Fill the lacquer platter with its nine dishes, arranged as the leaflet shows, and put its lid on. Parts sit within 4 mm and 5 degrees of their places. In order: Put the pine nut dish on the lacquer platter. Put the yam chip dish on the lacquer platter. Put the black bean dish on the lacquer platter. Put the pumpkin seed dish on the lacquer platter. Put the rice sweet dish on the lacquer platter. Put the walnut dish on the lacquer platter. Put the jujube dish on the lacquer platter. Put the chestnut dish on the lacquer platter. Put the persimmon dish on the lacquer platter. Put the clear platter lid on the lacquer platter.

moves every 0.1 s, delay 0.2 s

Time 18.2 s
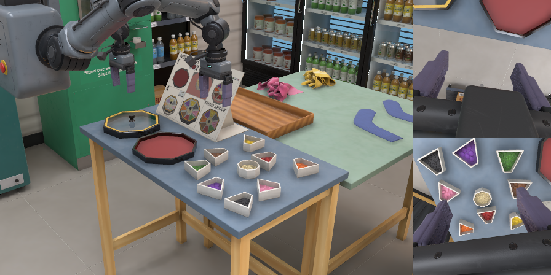C525 R505632592500600500435500576094e457542538 L421644658500600500565500424094e377539708

hold
R500498500 L500498500
R500494500e500494500 L500494500e500494500
R500488500e500487500 L500488500e501488500
R500483500e500482500 L500483500e501482500
R500478500e500480500 L500479500e499479500
R500474500e498478500 L500474500e497477500
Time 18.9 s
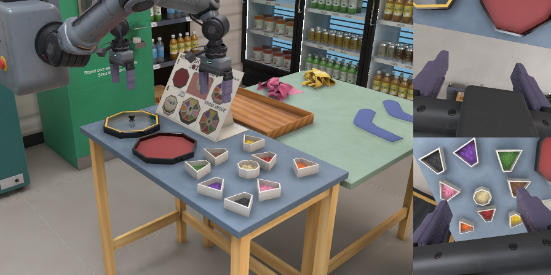C525 R505628592500600500435500576094e456539538 L421640658500600500565500424094e377536708

R500476500e499479500 L500476500e498478500
R500480500e500480500 L500480500e500480500
R500481500e500480500 L500481500e501481500
R500480500e500480500 L500480500e500480500
R500480500e500480500 L500479500e500479500
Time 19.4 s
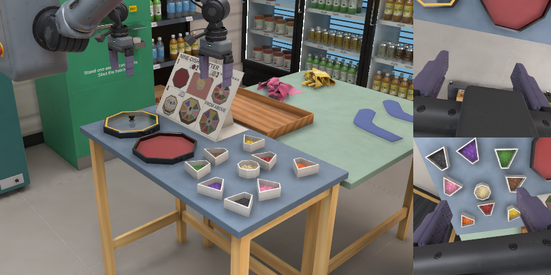C525 R505614592500600500435500576094e456525538 L421627658500600500565500424094e376522708

R500480500e500480500 L500480500e500480500
R500482500e500480500 L500482500e501481500
R500482500e501480500 L500482500e501481500
R500480500e500480500 L500480500e500479500
R500479500e500480500 L500479500e499479500
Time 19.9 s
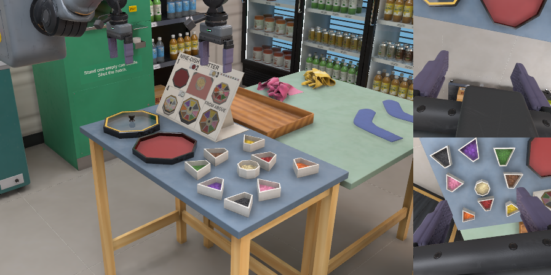C525 R505604592500600500435500576094e456516538 L421617658500600500565500424094e376513708

R500479500e500480500 L500480500e500480500
R500480500e500480500 L500480500e500480500
R500481500e500480500 L500481500e500481500
R500483500e501481500 L500483500e501482500
R500488500e502484500 L500488500e503485500
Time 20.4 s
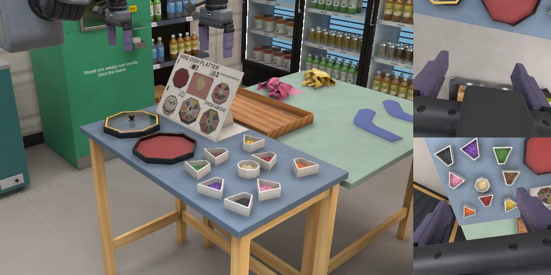C525 R505591592500600500435500576094e456503538 L421604658500600500565500424094e376499708

R500494500e502491500 L500494500e502491500
hold
hold
hold
hold
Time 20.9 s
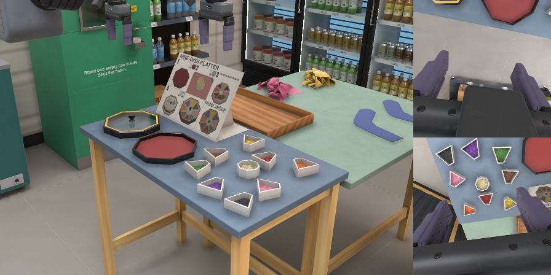C525 R505588592500600500435500576094e457498538 L421601658500600500565500424094e377495708

hold
R500500500 B500499503
B498496510
B496491520
B495486529
B494482539
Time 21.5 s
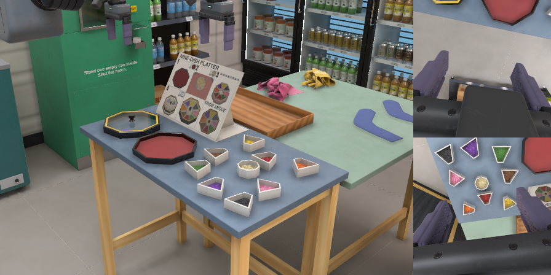C525 R505588593500600500434500575094e458498539 L421601658500600500566500425094e376495708

B493479548
B491475555
B490472561
B490470567
B490468572
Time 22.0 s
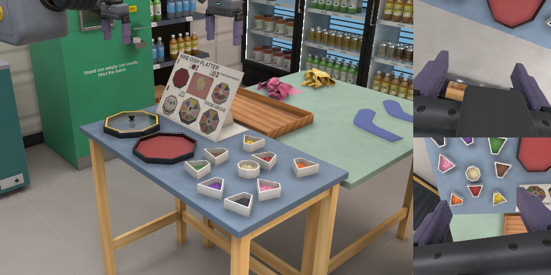C525 R513588610500600500421500562094e478498550 L418601659500600500579500438094e363495698

B489466575
B489464577
B489464578
B489465578
B489466577
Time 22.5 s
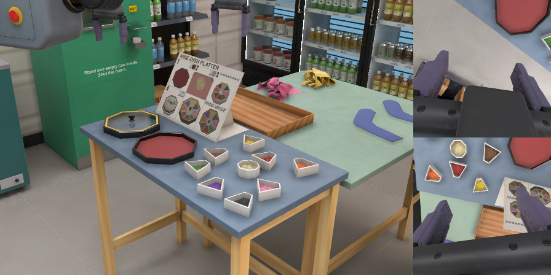C525 R517588636500600499408500539094e498498567 L413601658500600500592500460094e351495684

B489467573
B490468569
B490471564
B491474558
B492477550
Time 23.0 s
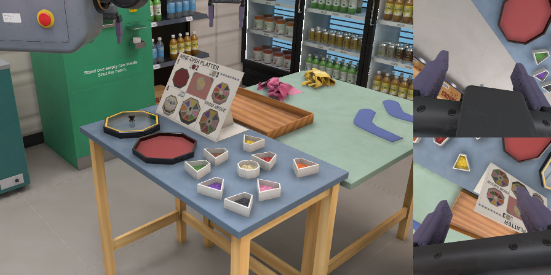C525 R515588665500600499401500511094e516498593 L408601657500600500599500488094e342495664

B494481542
B495485534
B496489525
B497494515
hold
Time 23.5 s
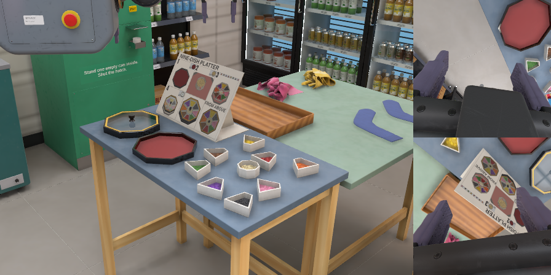C525 R508588684500600500400500492094e523498614 L405601655500600500600500508094e339495648

hold
hold
hold
R501502496
R503505490
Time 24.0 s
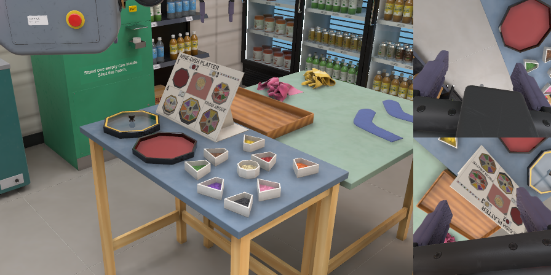C525 R507588685500600500400500490094e523498615 L405601655500600500600500510094e338495647

R509511477500499500500e509504480
R514517464e511504467
R517522452500499500500e514510457
R518525446500498500500e512511451
R519527443e505504450
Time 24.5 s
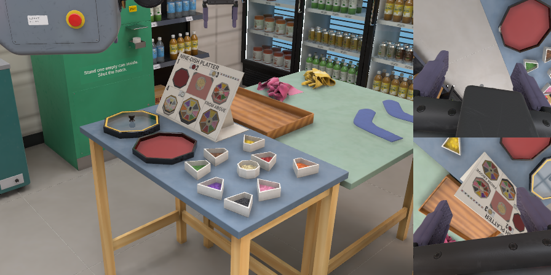C525 R511593675500600500401500489094e527500606 L405601655500600500600500510094e338495648

R520527443500499500500e497497452
R521527442500499500500e492496455
R521527442499498500500e490495457
R521527442e487493464
R521527443500499500500
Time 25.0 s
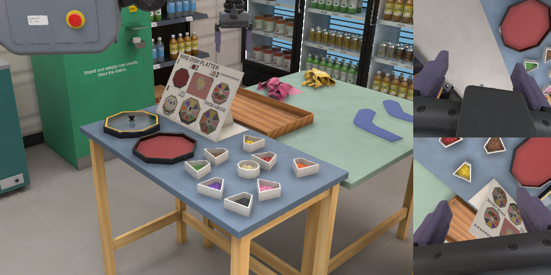C525 R522608644500600501401500486094e529502579 L405601655500600500600500510094e338495648

R519527446500499500500
R517526452
R513526465500499499500
R507526479e505505504
R503527491e511509512
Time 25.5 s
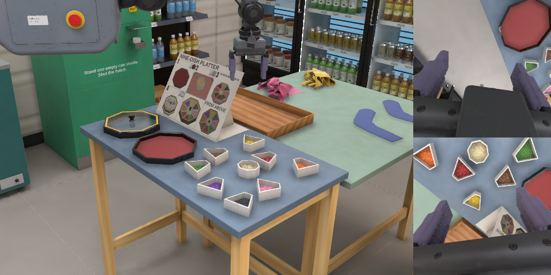C525 R533623615499600500401499484094e523500563 L405601655500600500600500510094e338495647

R501527497
R500526500
R500526500
R500527500
R500526500
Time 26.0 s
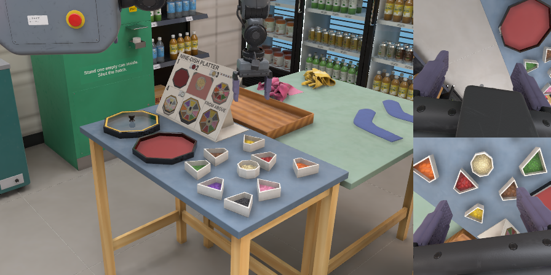C525 R535638609500600500401500483094e528506567 L405601655500600500600500510094e338495648

R500526500
R500526500
R500527500
R500527500
R499526500
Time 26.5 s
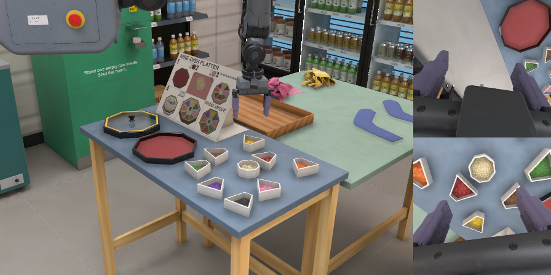C525 R535653609500600500401500483094e535516574 L405601655500600500600500510094e338495648

R500526500
R500526500
R500526500
R500526500
R500527500
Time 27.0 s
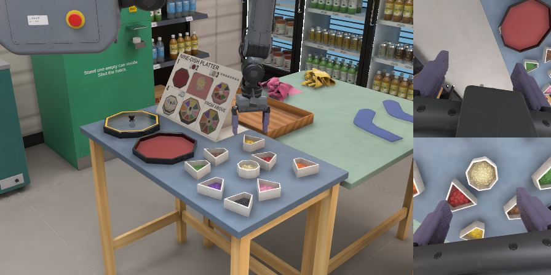C525 R535669609500600500401500483094e540530584 L405601655500600500600500510094e338495648

R500527500
R500525500
R500523500
R500520500
R500512500
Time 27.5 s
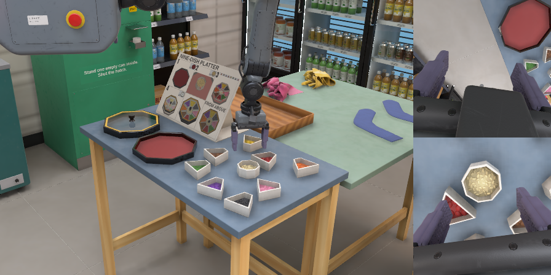C525 R535683609500600500401500483094e542540591 L405601655500600500600500510094e338495648

R500506500
hold
hold
hold
R500500500500498500500
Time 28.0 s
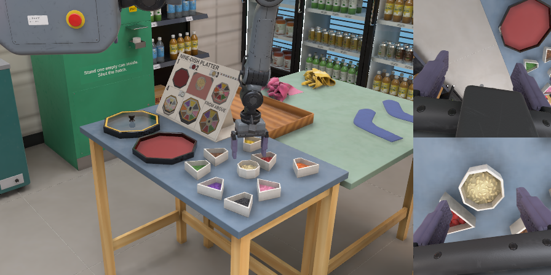C525 R535689609500600500401500483094e542545595 L405601655500600500600500510094e338495648

R500500500500494500500
R500500500500486500500
R500499500500477500500
R500500500500469500500
R500500500500465500500
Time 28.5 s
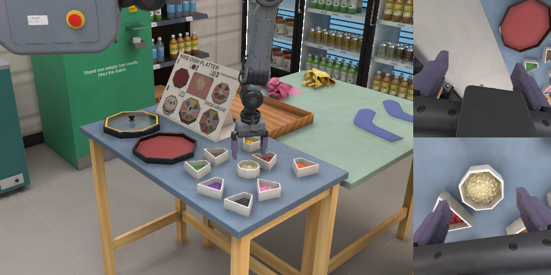C525 R535689609500600500404500472094e542545595 L405601655500600500600500510094e338495648

R500500500500463500500
R500500500500463500500
R500500500500463500500
R500500500500463499500
R500500500500463499500
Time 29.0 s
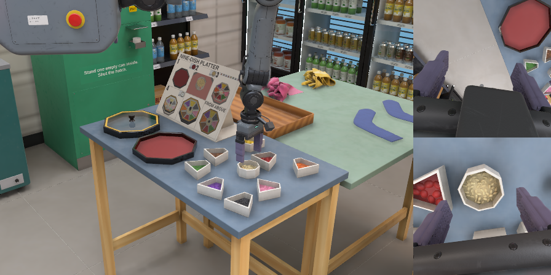C525 R535689609499600500447500415094e542545596 L405601655500600500600500510094e338495648

R500500501500464500500
R500500500500470500500
R500500499500478500500
R500500500500488500500
R500500500500495500500
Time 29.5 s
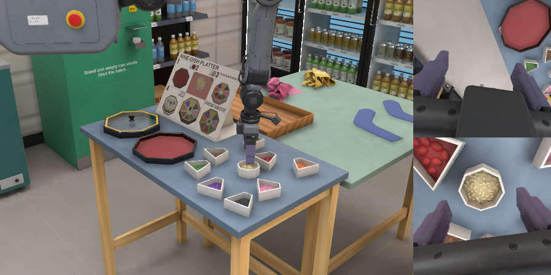C525 R535689609500600500509500400094e542545597 L405601655500600500600500510094e338495648

hold
hold
R500502500
R500506501
R500514501
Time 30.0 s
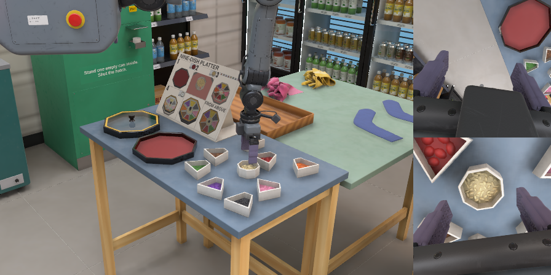C525 R535689609500600500517500401094e542545597 L405601655500600500600500510094e338495648

R500522500
R500526500
R500524501500500500460
R500516500500500500460
R500509500500500500460
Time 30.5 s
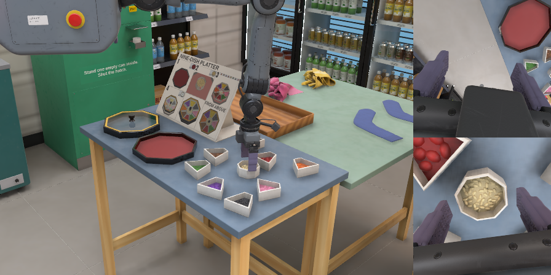C525 R535698609500600500517500401094e541554600 L405601655500600500600500510094e338495647

hold
hold
R500500500500500500460
R500500500500500500460
R500500500500500500490
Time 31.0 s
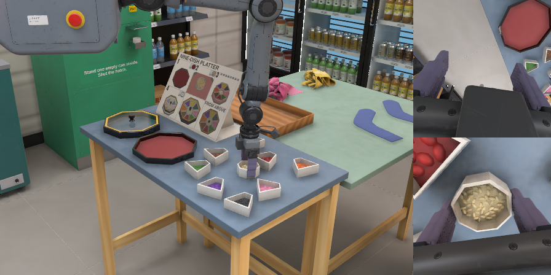C525 R535703609500600500517500401074e540558602 L405601655500600500600500510094e338495648

R500500500500500500490
R500500500500500500490
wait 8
R500497500
R500492500
R500483500
R499476501
R492475506500501500500
R482478511500502500500
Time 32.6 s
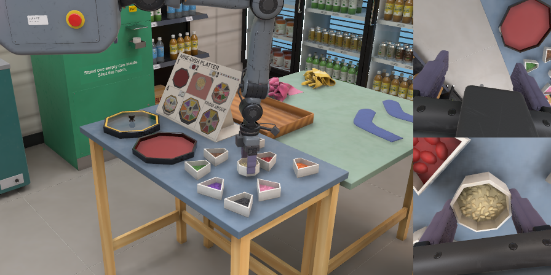C525 R535698609500600500517500401073e541552600 L405601655500600500600500510094e338495648

R469487519500503500500
R459495526500504500500
R452499529500505500500
R450500530500505500500
R450500530500505500500
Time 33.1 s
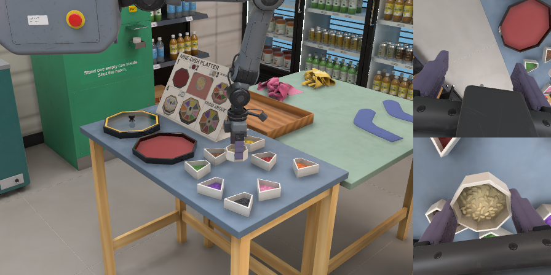C525 R519690619500600500511500401073e541551601 L405601655500600500600500510094e338495648

R450500531500506500500e492525526
R449500531500506500500
R450499533500505500500
R450500530499505500500
R450500531500505500500
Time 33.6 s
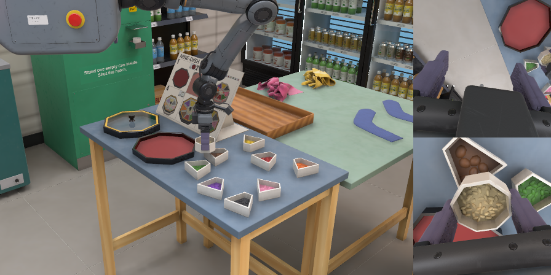C525 R494690635500600501501501400073e538562612 L405601655500600500600500510094e339495647

R450502531500505500500
R453505529500505500500
R460508524500504500500e472522531
R470510518500503500500e476516524
R483508510
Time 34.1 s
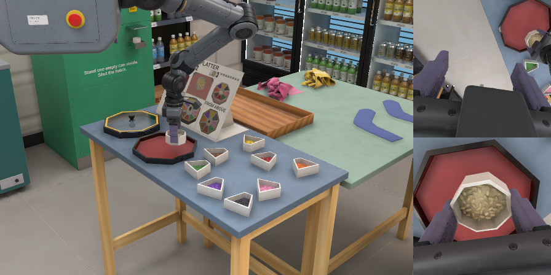C525 R466691651500600500491500400073e525579631 L405601655500600500600500510094e339495648

R494505504
R499502501
hold
hold
hold
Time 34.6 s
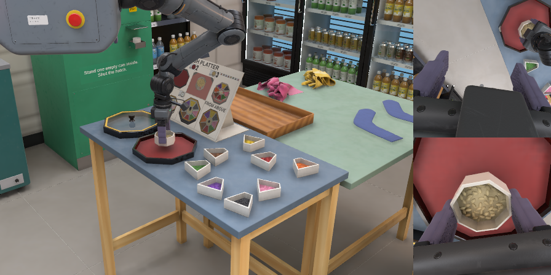C525 R457695656500600500489500401073e517584638 L405601655500600500600500510094e339495648

R501501500
R501502500500501500500
R501504499
R500506499
R500508500
R500509501
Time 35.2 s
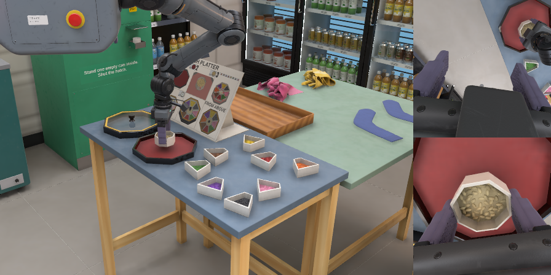C525 R458696656500600500488500401073e517584637 L405601655500600500600500510094e338495648

R500509500
R500508500
R500505500
R500502500
hold
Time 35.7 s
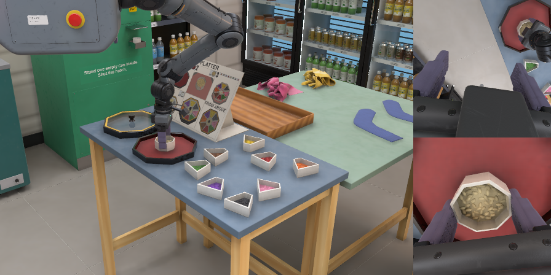C525 R458701656500600500488500401073e516587637 L405601655500600500600500510094e338495648

hold
R500501500500500500519
hold
hold
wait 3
R500497500
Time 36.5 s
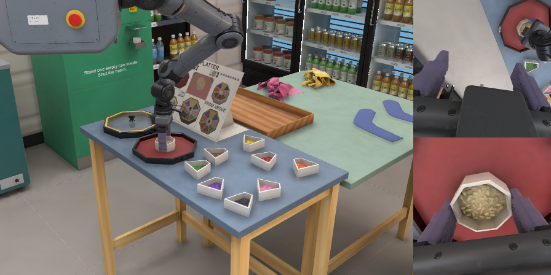C525 R458701656500600500488500401083e515587637 L405601655500600500600500510094e338495648

R500492499
R501482498500498500500
R504475495500494500460
R508473486500486500460
R513475475500477500460
